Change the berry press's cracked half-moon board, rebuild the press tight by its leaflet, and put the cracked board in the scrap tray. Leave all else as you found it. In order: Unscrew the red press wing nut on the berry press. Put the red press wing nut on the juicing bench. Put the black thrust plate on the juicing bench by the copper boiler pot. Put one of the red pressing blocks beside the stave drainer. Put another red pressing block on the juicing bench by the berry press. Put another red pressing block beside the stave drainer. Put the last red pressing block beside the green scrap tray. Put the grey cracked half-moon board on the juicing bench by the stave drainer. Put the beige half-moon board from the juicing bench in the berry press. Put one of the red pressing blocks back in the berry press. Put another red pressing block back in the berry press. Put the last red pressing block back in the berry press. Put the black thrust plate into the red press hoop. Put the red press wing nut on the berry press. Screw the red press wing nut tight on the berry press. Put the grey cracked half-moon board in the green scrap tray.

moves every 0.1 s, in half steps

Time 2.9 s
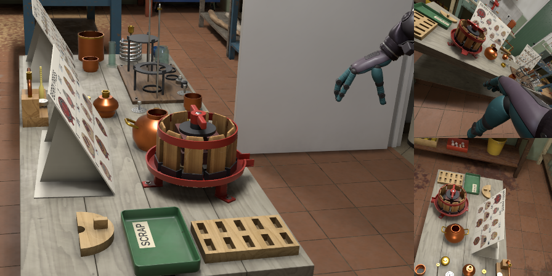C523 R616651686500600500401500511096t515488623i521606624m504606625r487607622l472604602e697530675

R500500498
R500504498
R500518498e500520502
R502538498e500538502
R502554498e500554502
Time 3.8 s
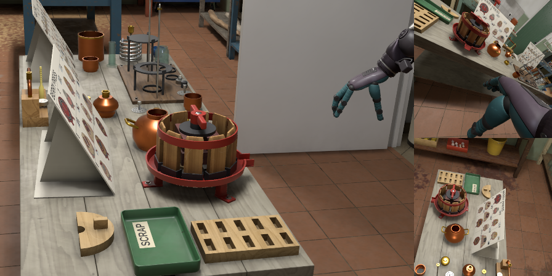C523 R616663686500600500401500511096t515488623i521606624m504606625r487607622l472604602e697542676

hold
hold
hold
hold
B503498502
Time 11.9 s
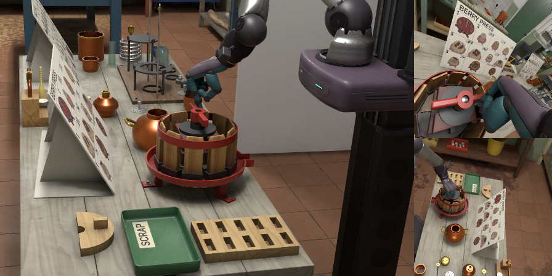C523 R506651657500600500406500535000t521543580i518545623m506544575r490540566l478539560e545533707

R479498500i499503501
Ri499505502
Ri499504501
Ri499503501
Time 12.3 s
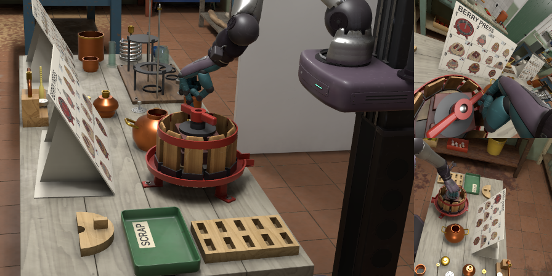C523 R503651657500600500406500535000t521544580i517548625m506544575r490540566l478539560e545534707

R497500495i499503501
R480500475i499503501
R460500451
R464498415e442526448
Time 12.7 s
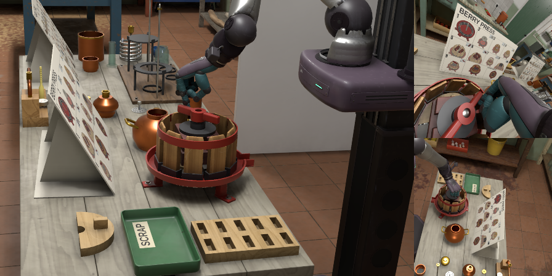C523 R501651654500600500406500535000t521544580i517550625m506544575r490540566l478539560e542535705

R488498388e435528429
R542496391i500499500e447520424
R586496417e466506432
R617496476e495488465
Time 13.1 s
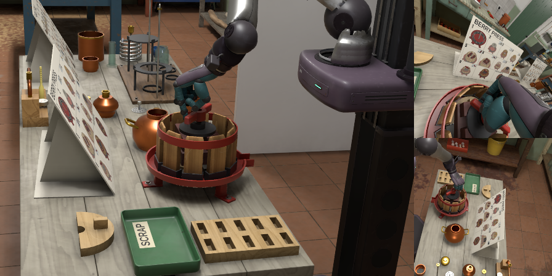C523 R504651637500600500407500536000t521544580i517551626m506544575r490540566l478539560e533538694

R616496531e522476502
R581496588e553466548
R533496616i500497499e577462580
R471496614i500497499e578470585
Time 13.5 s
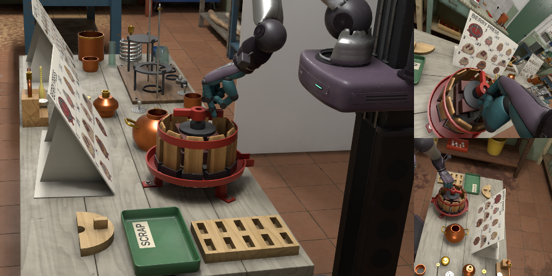C523 R518650646499600500406499535000t521544580i517549625m506544575r490540566l478539560e540533698

R423496588i500497499e557486569
R389496532e511506528
R386496477i500501500e469524491
R417496420i499503501e439532453
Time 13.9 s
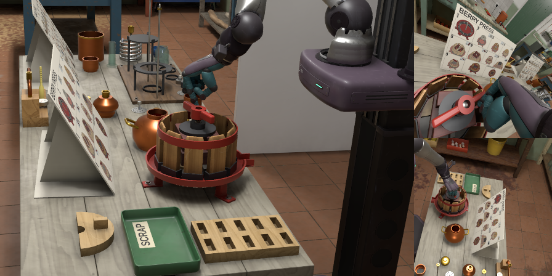C523 R503650655500600500406500535000t521544580i518544623m506544575r490540566l478539560e545533705

R464496388e429532429
R529496386i499503501e442520421
R582496409e462506429
R614496464e493490459
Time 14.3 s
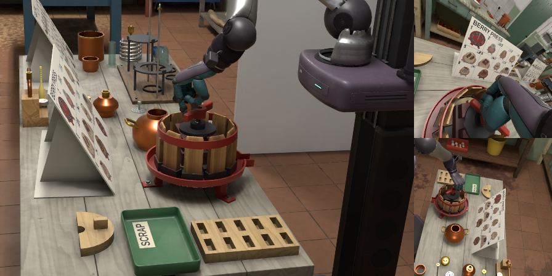C523 R503649637500600500407500536000t521544580i517550625m506544575r490540566l478539560e535537694

R619496522e522476496
R587496579i500499500e552466542
R542496614e576462574
R479496617i500498499e579470585
